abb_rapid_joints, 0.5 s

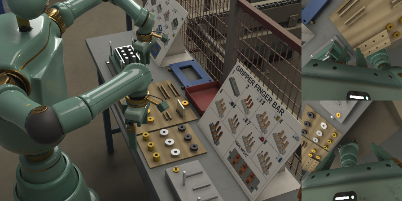R joints 121 49 -105 104 -109 109 -152, 472 -246 220, 0 -1 -100, -17 -98 1, 110. L joints 111 60 -106 114 126 -102 61, 436 287 138, -1 1 -100, -40 -92 0, 24. Torso joints 329. Base. Camera 607 -1144 1041, -8 79 -61, 100 9 -2
T_ROB_R: MoveAbsJ [121.0,48.7,-105.2,104.0,-109.4,108.9,-152.0], vmax, fine, tool0;
T_ROB_R: g_MoveTo 110.0;
T_ROB_L: MoveAbsJ [111.3,59.8,-106.2,114.3,126.5,-101.7,61.5], vmax, fine, tool0;
T_ROB_L: g_MoveTo 24.5;
Set_torso [329.0];
Set_base [0.0,0.0,0.0];

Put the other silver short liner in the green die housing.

T_ROB_R: MoveAbsJ [120.9,48.8,-105.2,104.0,-109.4,108.9,-152.0], vmax, fine, tool0;
T_ROB_L: MoveAbsJ [104.9,38.5,-100.2,94.5,126.7,-101.5,40.6], vmax, fine, tool0;
